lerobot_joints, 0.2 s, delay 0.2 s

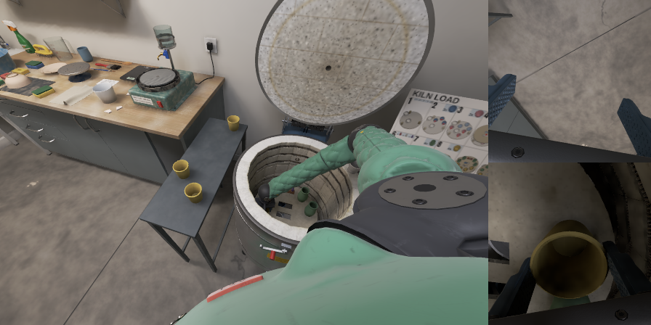R joints 47 53 -108 91 -130 42 -94, 503 -391 212, 0 0 -100, 43 90 0, 70. L joints 149 87 -129 102 97 -109 16, 591 693 1052, 0 0 -100, 0 100 0, 110. Torso joints 803. Base. Head -30 50. Camera 126 -36 1267, 55 -32 -77, -50 -87 0
{"right_j1.pos": 46.5, "right_j2.pos": 53.0, "right_j3.pos": -108.3, "right_j4.pos": 90.7, "right_j5.pos": -129.8, "right_j6.pos": 41.8, "right_j7.pos": -93.8, "right_grip.pos": 63, "left_j1.pos": 149.4, "left_j2.pos": 87.0, "left_j3.pos": -129.4, "left_j4.pos": 102.4, "left_j5.pos": 97.0, "left_j6.pos": -108.7, "left_j7.pos": 15.5, "left_grip.pos": 100, "t1.pos": 802.5, "forward.pos": 0.0, "left.pos": 0.0, "turn_left.pos": 0.0, "pan.pos": -30.0, "tilt.pos": 50.0}

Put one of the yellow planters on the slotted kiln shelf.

{"right_j1.pos": 46.6, "right_j2.pos": 52.8, "right_j3.pos": -108.5, "right_j4.pos": 90.5, "right_j5.pos": -129.6, "right_j6.pos": 41.7, "right_j7.pos": -94.4, "right_grip.pos": 79, "left_j1.pos": 149.4, "left_j2.pos": 86.9, "left_j3.pos": -129.4, "left_j4.pos": 102.3, "left_j5.pos": 97.0, "left_j6.pos": -108.7, "left_j7.pos": 15.5, "left_grip.pos": 100, "t1.pos": 802.2, "forward.pos": 0.0, "left.pos": 0.0, "turn_left.pos": 0.0, "pan.pos": -30.0, "tilt.pos": 50.0}
